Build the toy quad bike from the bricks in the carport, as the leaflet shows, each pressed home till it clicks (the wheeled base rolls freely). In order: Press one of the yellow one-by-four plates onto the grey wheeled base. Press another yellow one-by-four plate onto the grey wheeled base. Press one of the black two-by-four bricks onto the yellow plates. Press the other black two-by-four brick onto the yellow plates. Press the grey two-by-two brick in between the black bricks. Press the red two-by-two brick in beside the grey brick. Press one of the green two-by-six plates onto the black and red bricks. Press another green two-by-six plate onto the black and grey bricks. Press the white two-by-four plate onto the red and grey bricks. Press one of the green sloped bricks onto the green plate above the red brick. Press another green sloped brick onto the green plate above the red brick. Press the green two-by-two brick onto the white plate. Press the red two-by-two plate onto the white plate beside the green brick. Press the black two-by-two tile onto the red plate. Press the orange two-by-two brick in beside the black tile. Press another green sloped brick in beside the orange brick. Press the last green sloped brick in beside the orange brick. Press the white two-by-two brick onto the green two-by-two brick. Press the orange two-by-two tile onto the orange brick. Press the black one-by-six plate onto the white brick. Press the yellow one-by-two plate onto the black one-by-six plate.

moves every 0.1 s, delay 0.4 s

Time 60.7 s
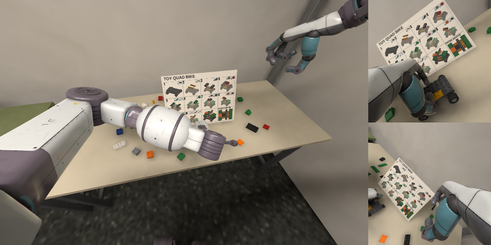C552 R593557359500600500453499588026t524526633i525590635m509555593e667517242 L525643338497599517517517403014t524467631i526420635m508445593e421577330 E506551

hold
hold
hold
R502507501500494500500 L500499500t500505502i500498500
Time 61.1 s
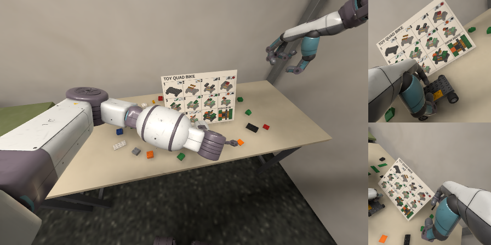C552 R593557359500600500453499588026t524526633i525590635m509555593e667517242 L525643338497599517517517403015t524468631i526420635m508445593e421577330 E506551

R504516502500486500500 L501495501500500500500t500501502i500501499m500500499
R506525502499479500500 L501492501t500496500i500505498m500500496
R508530502499474500500 L500489501t501489497i502509496
R508533503500471500500e497512514 L492486502499502500500t501489497i502509496m500500496
R508535503500470500500e496511516 L482483503499505501500t500500501i499494502m500500503
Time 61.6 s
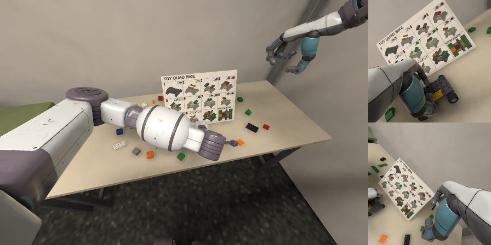C552 R593557360500600501450499587026t524526633i525590635m509555593e667517242 L525643338497599517517517403017t524470632i526419635m508445593e421577330 E506551

R508535503500469500500e494513521 L466486505499509501500t499504503
R508536502499468499500e493514524 L454493506498513502500m500500503
R508536503499468499500e490513527 L446497508498515502500m500500502
R508535503499468499500e488512529 L444498508498516501500m500500501
